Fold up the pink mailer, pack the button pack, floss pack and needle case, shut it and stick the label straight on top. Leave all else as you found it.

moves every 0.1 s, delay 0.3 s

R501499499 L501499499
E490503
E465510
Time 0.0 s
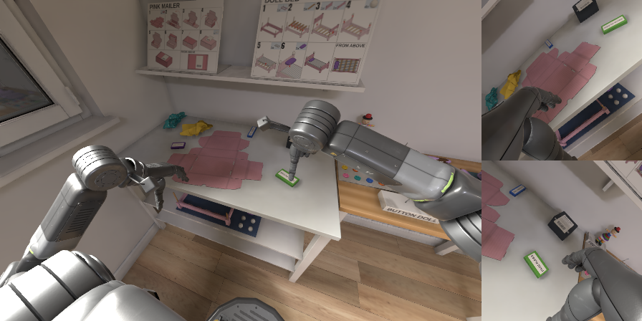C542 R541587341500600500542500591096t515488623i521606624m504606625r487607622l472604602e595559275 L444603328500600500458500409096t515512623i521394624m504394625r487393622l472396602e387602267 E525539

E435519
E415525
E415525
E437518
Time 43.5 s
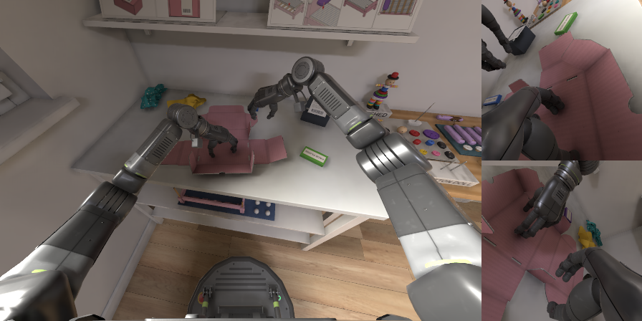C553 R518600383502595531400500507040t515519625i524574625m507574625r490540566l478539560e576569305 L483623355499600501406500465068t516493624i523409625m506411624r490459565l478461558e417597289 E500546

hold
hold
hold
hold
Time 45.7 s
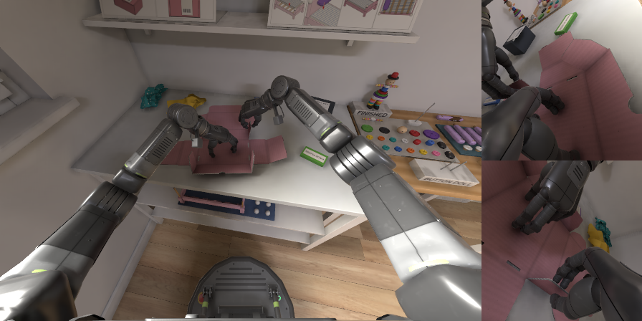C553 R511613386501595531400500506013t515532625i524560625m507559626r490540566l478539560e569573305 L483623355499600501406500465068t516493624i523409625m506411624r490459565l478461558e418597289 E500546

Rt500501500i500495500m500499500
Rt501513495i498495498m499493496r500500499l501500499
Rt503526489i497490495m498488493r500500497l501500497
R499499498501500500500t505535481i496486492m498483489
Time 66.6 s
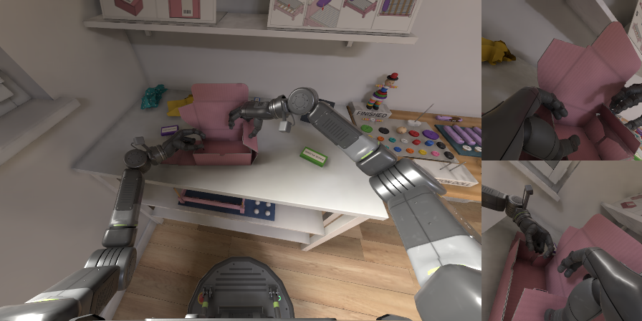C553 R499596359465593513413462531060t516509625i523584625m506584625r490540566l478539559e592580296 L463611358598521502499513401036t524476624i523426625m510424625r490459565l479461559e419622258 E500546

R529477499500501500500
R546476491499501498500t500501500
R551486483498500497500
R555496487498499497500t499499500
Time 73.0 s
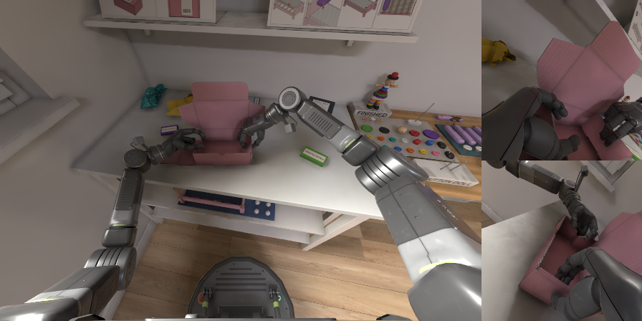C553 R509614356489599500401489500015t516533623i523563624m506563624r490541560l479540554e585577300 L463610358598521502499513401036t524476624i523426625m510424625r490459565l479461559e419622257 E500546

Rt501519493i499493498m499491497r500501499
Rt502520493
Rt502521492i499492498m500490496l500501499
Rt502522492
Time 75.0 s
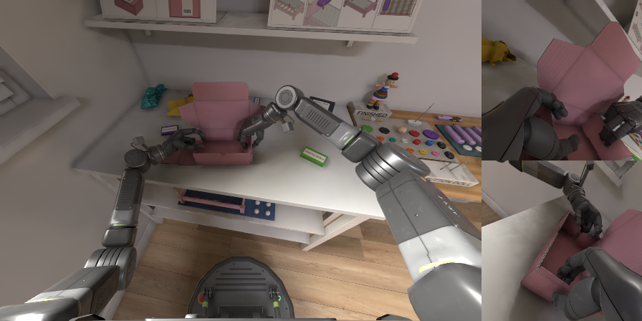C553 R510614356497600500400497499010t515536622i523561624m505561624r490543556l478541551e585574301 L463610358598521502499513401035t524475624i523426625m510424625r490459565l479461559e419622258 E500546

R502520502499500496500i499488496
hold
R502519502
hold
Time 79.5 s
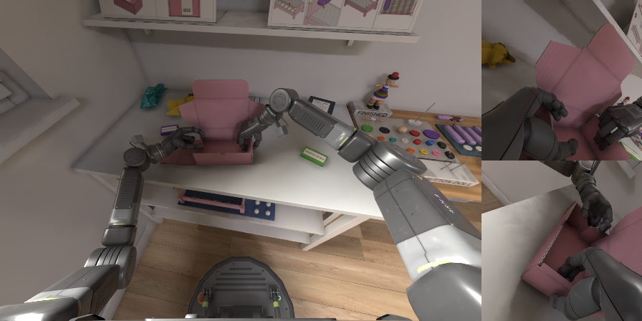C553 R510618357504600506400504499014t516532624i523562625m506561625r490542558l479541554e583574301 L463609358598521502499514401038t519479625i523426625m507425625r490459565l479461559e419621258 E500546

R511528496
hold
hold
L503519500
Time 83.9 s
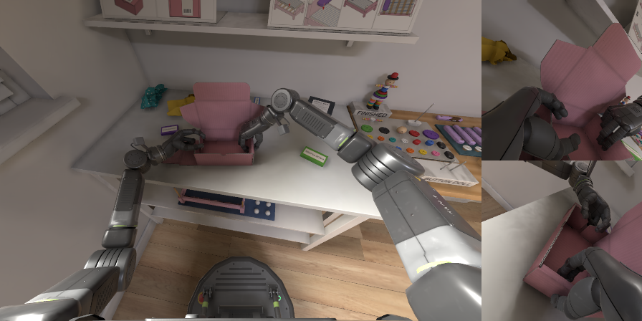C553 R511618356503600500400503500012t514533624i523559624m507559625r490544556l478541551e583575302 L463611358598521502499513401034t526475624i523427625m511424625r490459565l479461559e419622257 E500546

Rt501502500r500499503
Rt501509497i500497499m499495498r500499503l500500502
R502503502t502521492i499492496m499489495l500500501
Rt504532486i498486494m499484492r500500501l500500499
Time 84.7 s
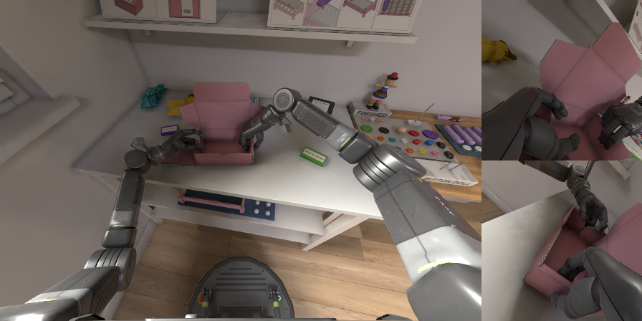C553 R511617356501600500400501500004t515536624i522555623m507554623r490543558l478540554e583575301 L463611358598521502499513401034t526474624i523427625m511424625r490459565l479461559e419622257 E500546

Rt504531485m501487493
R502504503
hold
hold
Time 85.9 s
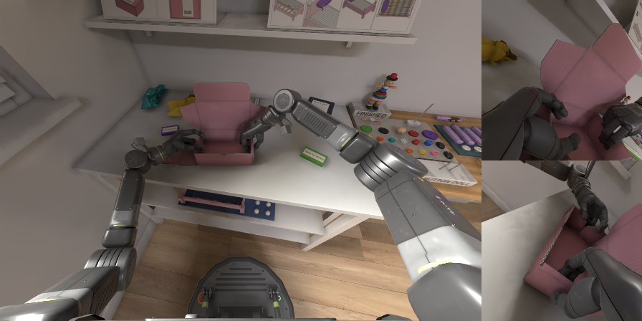C552 R511618357501600501400501500004t515536623i523555623m506555623r490544555l478542551e584575302 L463611358598521502500513401034t526474624i523427625m511424625r490459565l479461559e419622258 E500546

Rt502521492i499495498
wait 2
R507525501t501518494i500497499m500495498
Rt501515495i500498500m500496499
R507526501t500513496i500499500m500497499
R508526501496501499500t500512497m499498500
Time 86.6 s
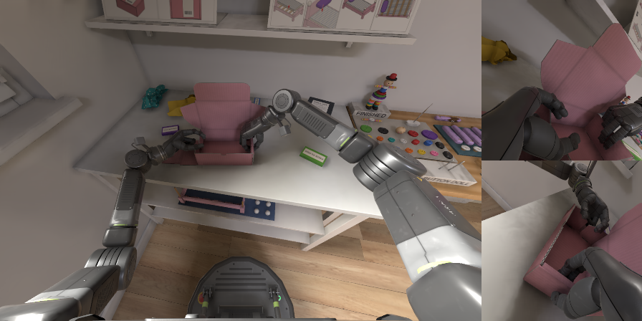C552 R511618358502600502400502499004t516536624i523555623m506554623r490544555l478542551e584575303 L463611359598521502499513401033t526474624i523427625m511424625r490459565l479461559e419622259 E500546

Rt500512497i499500500
Rt500511497
R508525501
Rt500511497m500499500
Ri501500500
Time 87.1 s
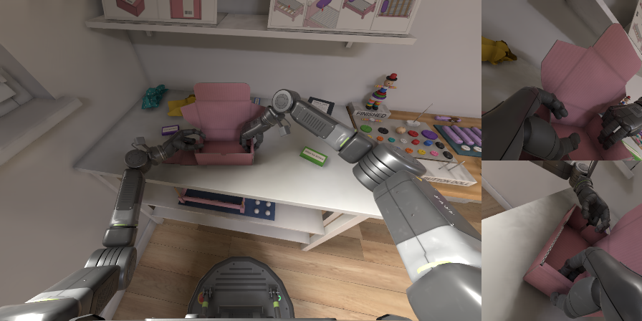C552 R511618358503600502400503499006t516534624i523556624m506555624r490543554l478542551e584575303 L463611359598521502499513401033t526474624i523427625m511424625r490459565l479461559e419622259 E500546

Rt500509497i501501500
R509526501t500508497m500500499
R509527501t500508498
R509527501t499507498i500501500
Rm500500501r500500504l501500501
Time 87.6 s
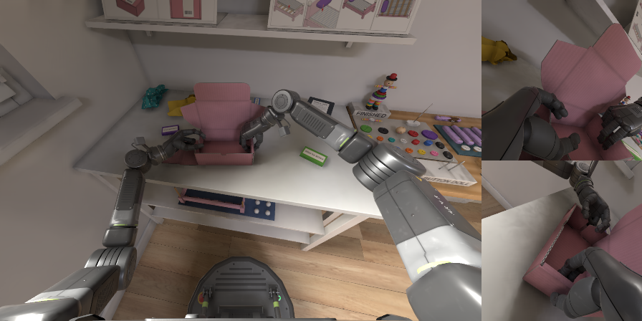C552 R511618358503600503400503499007t516534624i523556624m506555624r490543553l478542551e584575303 L463611359598521502499513401034t526474624i523427625m511424625r490459565l479461559e419622259 E500546

R509527500
Rr499499505
R509527500l501499501
hold
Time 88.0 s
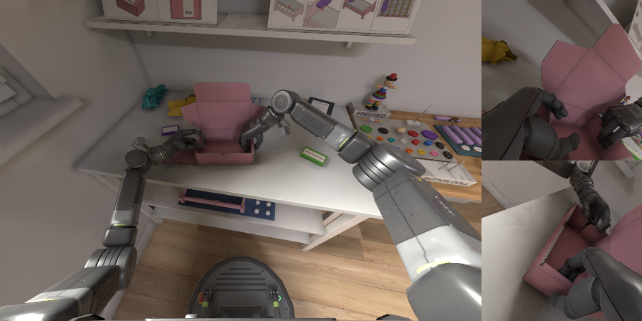C552 R511619358503600504400503499009t516533624i523557624m506555624r490543553l478542551e583575303 L463611359598521502499513401034t526474624i523427625m511424625r490459565l479461559e419622259 E500546

Rt500510497m500499499r500500506l501499502
Rt501518495i499496499m500496498
Rt502526490i499491497m500492495r500500505l500500501
R508527500t502527489m500492495r500500504l500501499
Rl500501498
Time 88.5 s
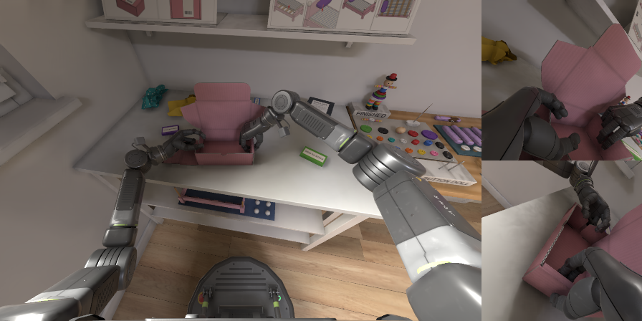C552 R511619358503600504400503499009t516533624i523557624m506555624r490542553l478541552e584575303 L463611359598521502499513401034t526474624i523427625m511424625r490459565l479461559e419622259 E500546

Rm499493497r500500503
hold
hold
hold
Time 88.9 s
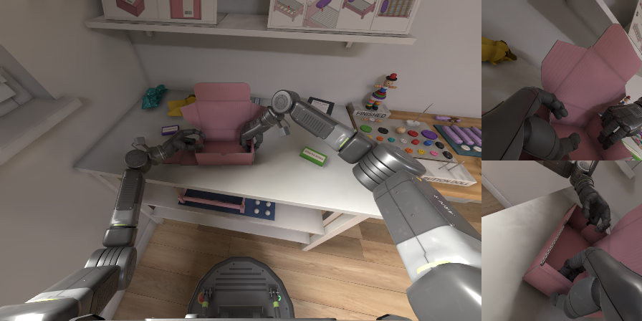C552 R511619358503600504400503499004t516534624i523553623m506553623r490543553l478541552e584575303 L463611359598521502499513401034t526474624i523427625m511424625r490459565l479461559e419622259 E500546

R507527500t501523491i499497499m500495497r499501503
R506527500t501520492i499498499m500496498
R505527500t501519494i499499500m500497499
R504526500t500517494m500498499r500500503
R503526500t500517495i500501500m500499499
R503526500t500516495
hold
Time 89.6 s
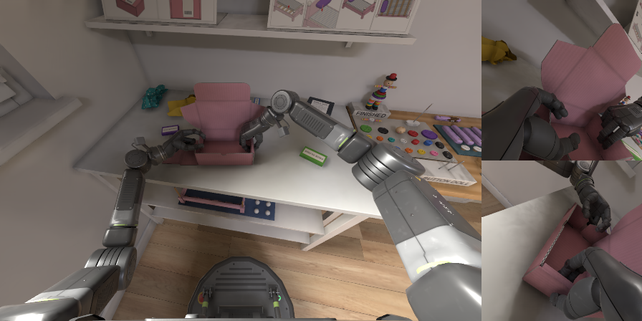C552 R511619358503600504400504499005t516533624i522554623m506553623r490543552l478541551e583575303 L463611359598521502500513401033t526474624i523427625m511424625r490459565l479461559e419622259 E500546

Rt500516495
Rm500499500
hold
Rt500515496
R503520500t500512497i500502501m500501501
R503509500t500510497i501503501m500502501
R503503500495501504500t500509498r500500504
R504501500496501510500t500507498m500502500r500500505l501500501
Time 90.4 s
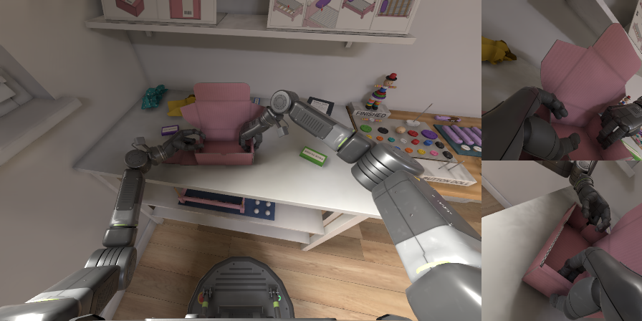C552 R510619358503600503400503499007t516532625i522554623m506553623r490543552l478541551e582575303 L463611359598521502499513401034t526474624i523427625m511424625r490459565l479461559e419622259 E500546

R505500501497501515500i500502501r500499505
R505500501498501517500t500506499l501499502
R504501502498501514500t500505499m500501501r500498503
R503502502l500499502
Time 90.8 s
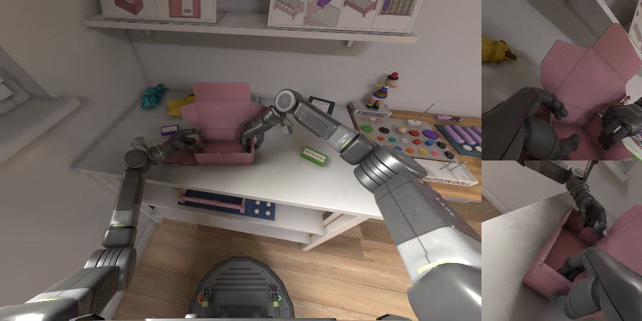C553 R511617356496600500400496499009t515532625i523557624m506556624r490543556l478541552e584576301 L463611358598521502499513401034t526475624i523427625m511424625r490459565l479461559e419622258 E500546

Rr500499502
Rt500504499l500500501
R499501502500500500500r500499502l501500501 L499501502500500500500
Rm500499500
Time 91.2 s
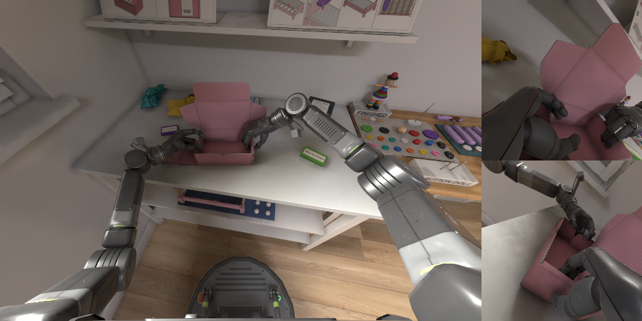C553 R511616356481598500402481500010t515533625i523559625m506557625r490542560l478540554e588581298 L463611358598521502500513401034t526475624i523427625m511424625r490459565l479461559e419622257 E500546

hold
R500501500l500500501
hold
hold
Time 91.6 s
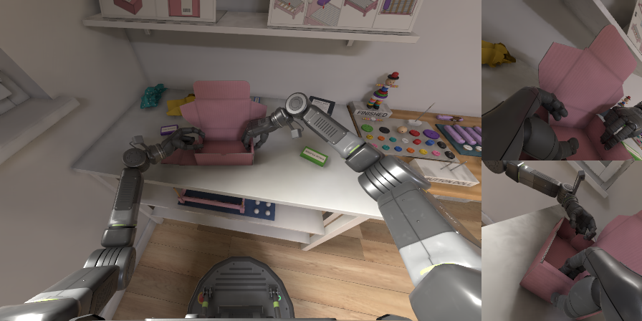C553 R511616356481598500402481499009t515534624i523559625m506557625r490541561l479540555e588581297 L463609358598521502499514401038t520479625i523427625m508425625r490459565l479461559e418622257 E500546

L501512498497500500500
R499500499 L502521496496501500500
L502523496496501500500
L501522497496501500500
Rt501504499
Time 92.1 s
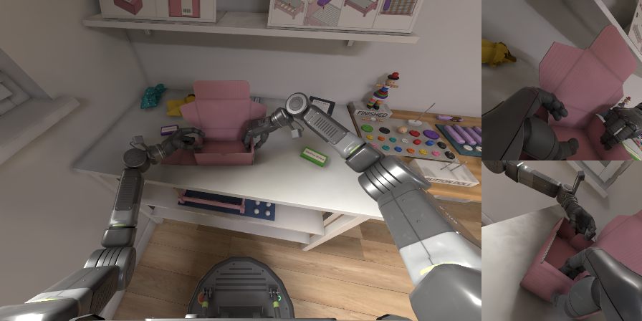C553 R512616356481598500402481500009t515534624i523559625m506557625r490541561l478540556e588581297 L463610358598521503500513401037t521478625i523426625m508425625r490459565l479461559e419622257 E500546

hold
Rt502504499
Rt502507499i500498500m500497499r500500501
Rt503514496i499495499m499493497r500500499
Rt504524491i499490496m499489494r500501498l501500498
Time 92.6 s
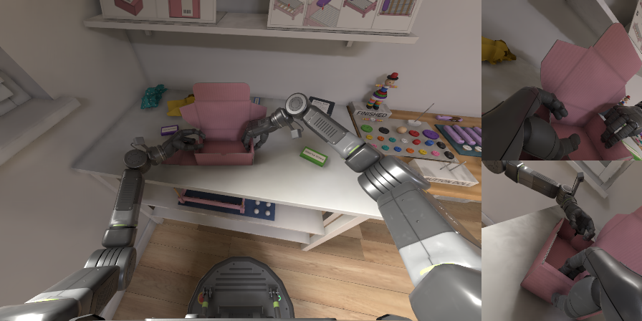C553 R511616356481598500402481500010t514534624i523559625m506558625r490541562l478540556e588581297 L463611358598521502499513401034t525475624i523426625m511425625r490459565l479461559e419622258 E500546

Rt505531486i498488495m499487493r500500497l501501498
Rr500501497l501501498
R499500501m499487493l500501498
Ri498489495r500501497l500500498
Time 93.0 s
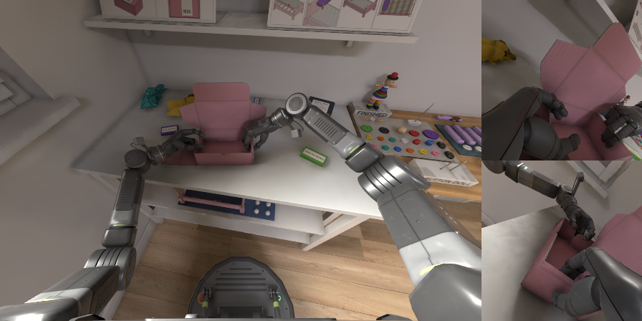C553 R512616356481598500402481500005t514536624i523556624m506555624r490542561l479540555e588581297 L463611358598521502499513401034t525474624i523426625m511425625r490459565l479461559e418622258 E500546

R499500501m500486493l500500498
Rl500501498
hold
L501519498
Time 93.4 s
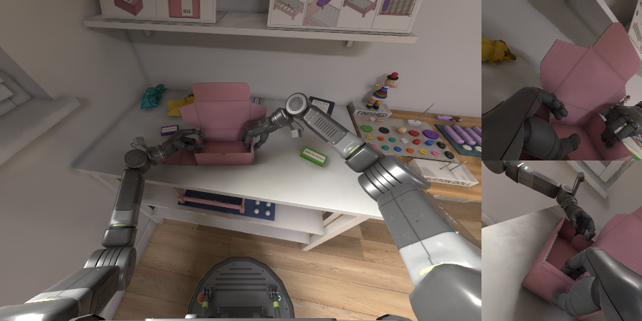C553 R512616356481598500402481500004t514537624i523556624m505555624r490542557l479541552e588581297 L463611358598521502499513401034t525474624i523426625m511425625r490459565l479461559e418622258 E500546

hold
R500503501t504524490i499491497m497489495r499501499
R501507501t504521492i499493498m498491496
R501510501t503518493i499494498m498492496
R502514501t503516494i499495498
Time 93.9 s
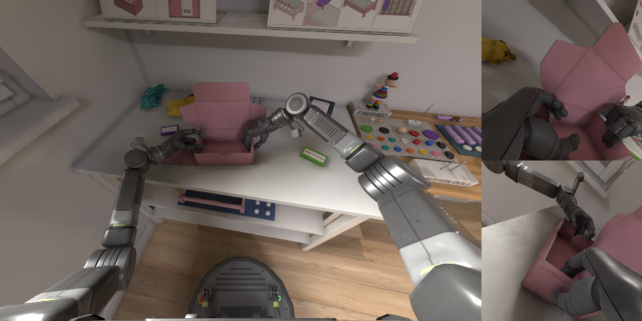C553 R512616356481598500402481500004t515537624i523556624m508555625r490543556l478542551e588581297 L463611358598521502499513401034t525474624i523426625m511425625r490459565l479461559e418622257 E500546

R503517501t503515495m499492496
R503521501t502514495m500494497
R503522501i499495498
R504522501497501498500t501513496i499496499
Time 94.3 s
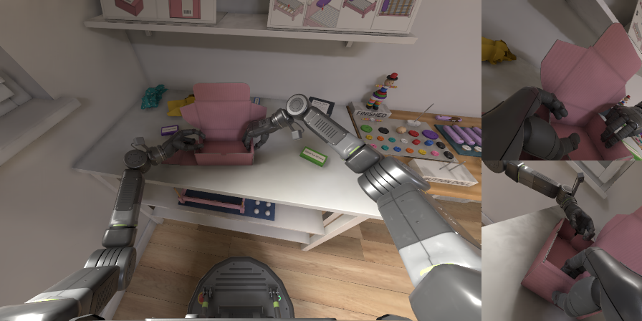C552 R512617357480598501402480499004t515537624i523556625m505556625r489544556l478542551e588581297 L463611358598521502499513401033t526473624i523426625m511424625r490459565l479461559e419622258 E500546

Rm500494498
hold
hold
R503523501t501512496
R503525501t501511497i500497499m499495498
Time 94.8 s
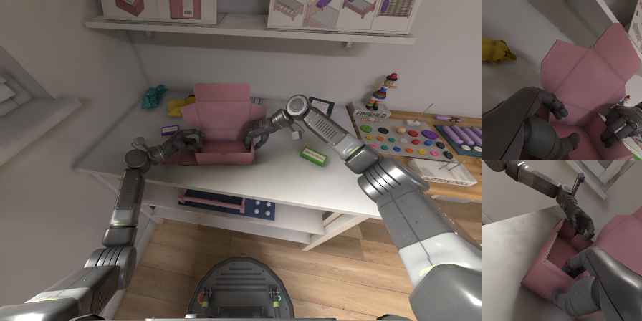C552 R512617357480598502402480499005t515537624i523557625m506556625r489544556l478542551e588582298 L463611359598521502499513401033t526473624i523426625m511424625r490459565l479461559e419622259 E500546

R503527501t501510497
R504528501t501509497
R504529501
Ri500498499m500496498
Rt500509498
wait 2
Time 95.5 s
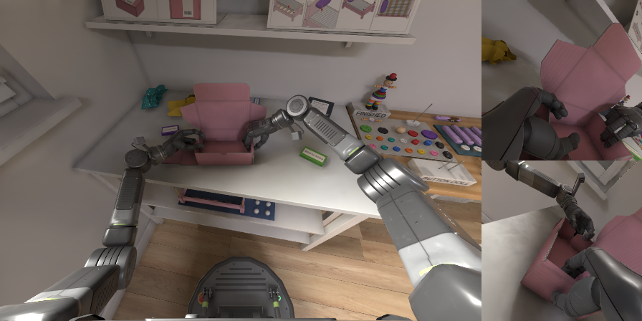C552 R512617358479598503402479499005t516536624i523557625m506556625r489544555l478542551e588582298 L463611359598521502499513401033t526473624i523426625m511424625r490459565l479461559e419622260 E500546

R504529500t500507498i499499500m500497499
R505529500r500499501l500499501
R505529499t500506499i500499500r500499502
Rr500498502l501499502
R506530499494501499500t500505499i500499500m500498500r500498503
R506530498m500498499l501500502
Rr501498503
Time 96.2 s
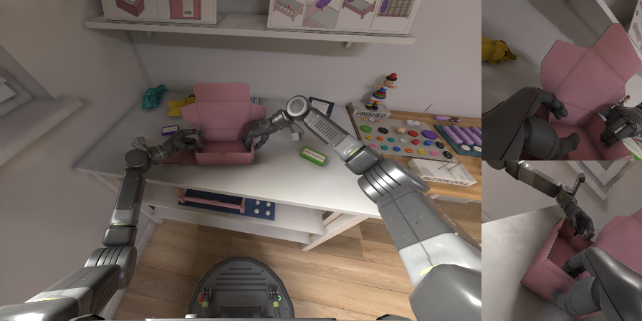C552 R512617358479598504402479499006t516536624i523557625m506557625r489544556l478541551e588582298 L463611359598521502499513401033t526473624i523426625m511424625r490459565l479461559e419622260 E500546

R505530498494500497500
Rt500504499i500499499r500498503
hold
Rl501499501
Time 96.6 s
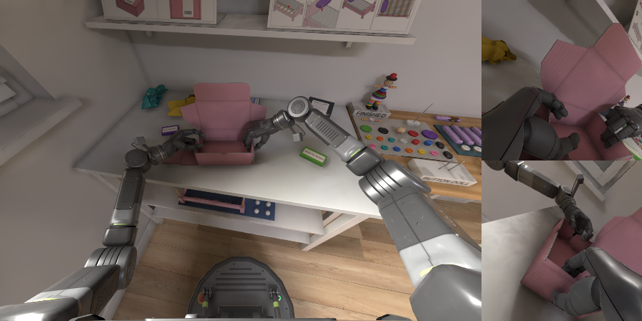C552 R512617358477597505403477499006t516536624i523558625m506557625r490543557l478541553e589583297 L463611359598521502499513401033t526473624i523426625m511424625r490459565l479461559e419622260 E500546

R504529498t500502499i500499500m500498499r500500502l500500501
R504527498t500499500i500499500m500499500r500501500l500501500
R503525499i500501500m500501500l500501499
R503523499t500498500i500502500m500502500r500499501
Rr500499501
R504525499t500499500
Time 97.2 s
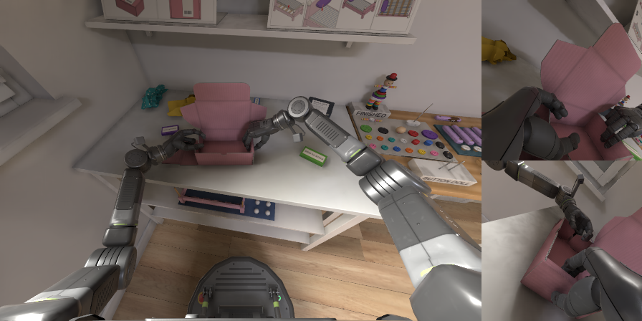C552 R512617357477597504403477499008t516536624i524559625m507558626r490544557l478541554e589583297 L463611359598521502499513401033t526473624i523426625m511424625r490459565l479461559e419622259 E500546

R505527499
R505529498r500499502
R506530498
hold
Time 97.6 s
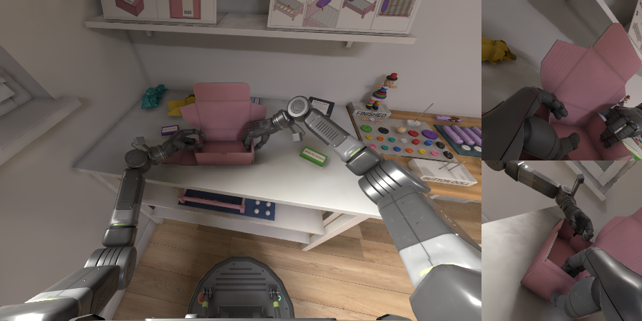C552 R512617357478597504403478499012t515534624i524560625m507560626r490544556l478541553e589583297 L463611359598521502499513401033t526473624i523426625m511424625r490459565l479461559e419622259 E500546

hold
Rt500503500i500498500m500497500r501496511l501498507
R505530498493501496500t500505500i500495500m500494500r500496510
R505531499t500505500
R504532499493500495500t500505500i499500500m500499499
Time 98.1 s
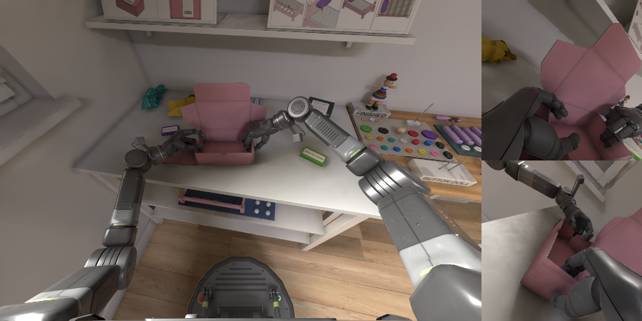C552 R512617358477597505403477498012t515534624i524560625m507560626r490544556l478541553e589583297 L463611359598521502499513401033t526473624i523426625m511424625r490459565l479461559e419622259 E500546

Rt500503499i499496499m499494498
Rt501512495i498491497m499490495r500501503l501500498
R503532499493500495500t502520491i498486495m499485493r500501500
R503533499493500494500t502522490i497486494m499484492r500501499l501500497
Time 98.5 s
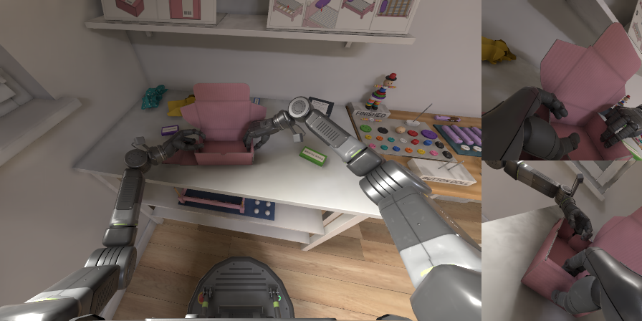C552 R513617358478597505403478499007t516538625i524560626m507560627r490540561l478539560e589583297 L463611359598521502499513401033t526473624i523426625m511424625r490459565l479461559e419622260 E500546

Rr500501498
Rm498486493r500501498l501500498
Rl501501498
Rl500500498
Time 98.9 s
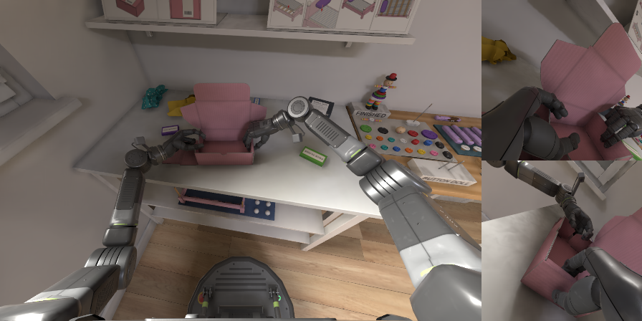C552 R512617358479598506402479499004t516538624i523557625m507557626r490542558l479539557e589583297 L463611359598521502499513401033t526473624i523426625m511424625r490459565l479461559e419622260 E500546

hold
Rr500499500l500500498 L500502503500500500500
hold
hold
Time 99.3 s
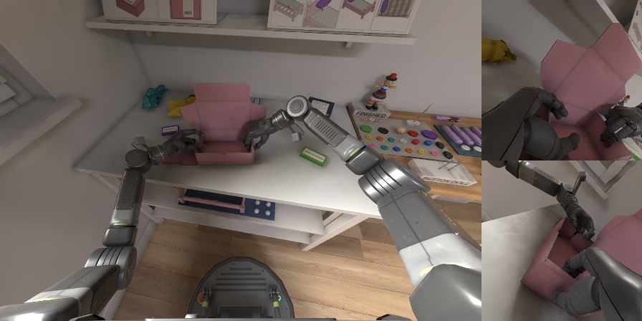C552 R512617358480598505402480499004t515538624i523557625m506556626r490544556l479539554e589582298 L463611359598521502499513401033t526473624i523426625m511424625r490459565l479461559e419622260 E500546

Ri499489496l500501498 L501506501498500499500
hold
L500501502500500500500
hold
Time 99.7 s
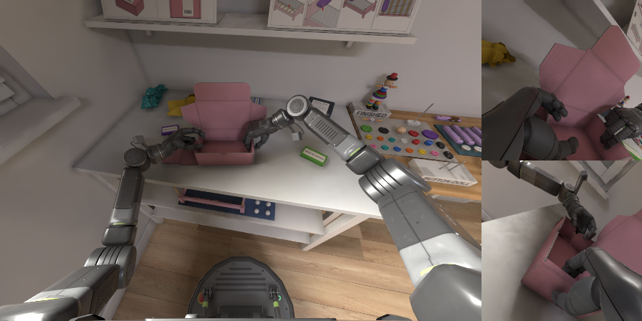C552 R512617357481598505402481498004t516537624i523556625m506556625r490544556l479540553e589582297 L463610359598521502499514401036t521477624i523426625m507426625r490459565l479461559e419622259 E500546

hold
R507532498 L501504502
L501501502
hold
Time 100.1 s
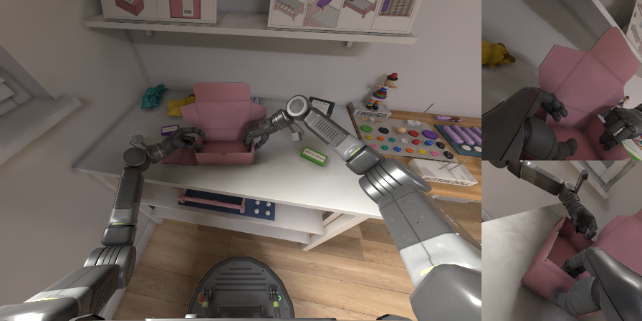C552 R512617357481598505402481498004t516537624i524556625m506556625r490544556l478541551e589582297 L463609359598521502499514401037t518478625i523426625m507426625r490459565l479461559e419621259 E500546

hold
hold
hold
Rt502520492i498491497m499490495l500501499 L501511501498500500500
Rt501518493i498492497 L503522499496500500500t499502500i500499500m500499500r500501501
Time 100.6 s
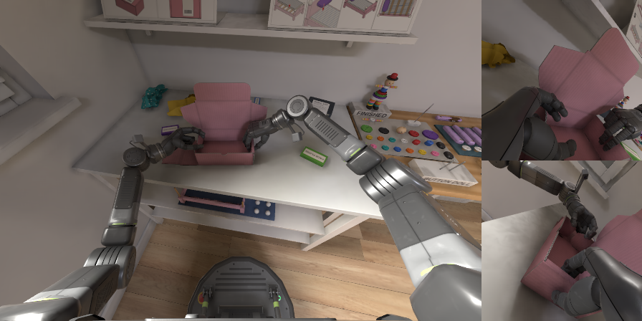C552 R513617357481598505402481498004t516537624i524556625m506556625r490544556l478541551e590582297 L463609358598521502499514401038t516479624i523426625m506426625r490459565l479461559e419621259 E500546

R506532499t501516494m499491496 L503524499496500500500t497504500i500498500m500498500l500500501
Ri498493497r500499500 L503522499
Rt501515495i498493498m500492496 Lt490509500
Lt489511500m495501501
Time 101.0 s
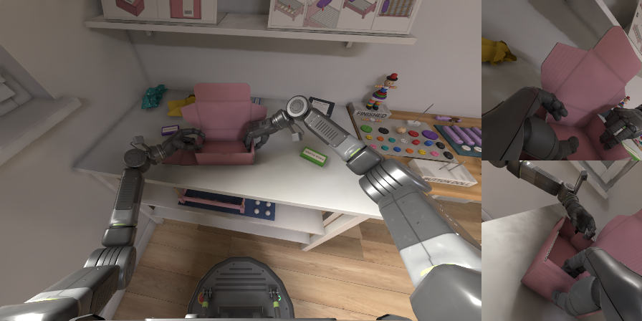C552 R513617357481598505402481499004t516537624i524556625m506556626r490544556l478541551e589582297 L463611359598520502499512401036t523476624i523426625m509424625r490460566l479461559e419622259 E500546

Rt501514496i499494498 Lt487513500
Rm499493497 Lt485514500
Lt484515500m494502500
Lt482515500
